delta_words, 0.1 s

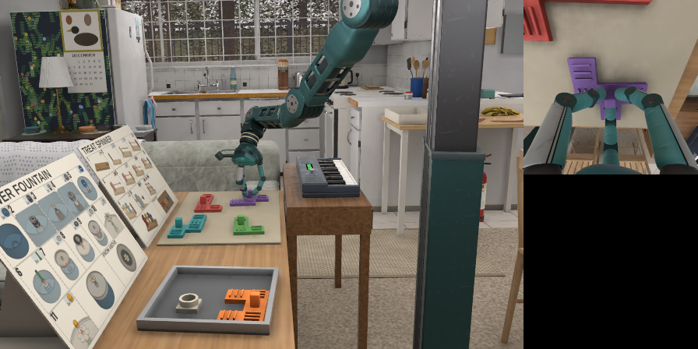R -54 423 1559, 0 100 -1, 50 1 87, 18, tips 0 -17 152, 14 8 152, -16 9 152. Base. Camera 1264, -1 23 97, 100 2 0

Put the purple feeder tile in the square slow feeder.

R up 9 close 15t500508496i490494495m511494495 B500500500
